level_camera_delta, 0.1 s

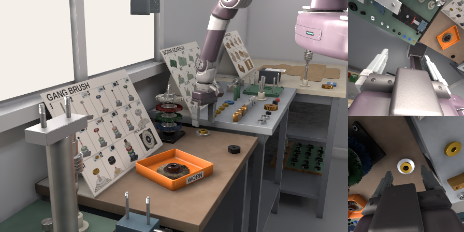R 120 441 1401, -1 100 0, 73 0 68, 78. L -44 8 626, 0 100 0, 11 0 99, 94. Base. Camera 497, 0 29 96, 100 -1 0

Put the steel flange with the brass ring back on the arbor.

R500522499500500500500 L500500500 B500500500
